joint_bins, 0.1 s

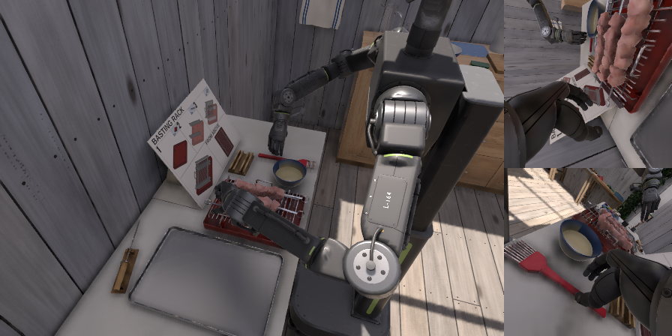R joints 38 50 -68 104 86 -54 -53, 384 -129 54, -5 0 -100, -3 100 0, 30, tips 13 18 104, 18 61 105, 4 61 105, -11 61 102, -23 63 92. L joints -7 64 -8 112 92 -38 -98, 474 296 163, 70 0 -71, 0 100 0, 38, tips 13 -14 105, 20 -65 105, 6 -65 105, -8 -34 55, -18 -33 50. Torso joints 861. Base. Camera 207 840 858, 21 -70 -68, -95 -30 1

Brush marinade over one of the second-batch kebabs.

126 126 127 124 128 130 125 96 128 128 128 128 128 128 128 128 128 128 128 128 128 128 128 128 128 128 128 128 128 128 120 128 128 128 128 128 128 128 128 128 128 128 128 128 128 128 128 128 128 128
